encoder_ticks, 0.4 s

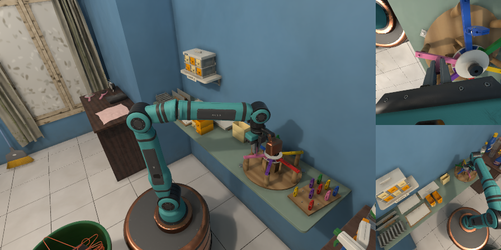R joints -8 -9 105 0 83 61, 562 71 990, 0 -1 -100, 80 61 0, 9. Base. Camera 455 -783 1718, -22 81 -55, 98 19 -11
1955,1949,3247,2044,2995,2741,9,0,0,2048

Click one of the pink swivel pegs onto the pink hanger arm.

1956,1947,3248,2047,2993,2739,19,0,0,2048
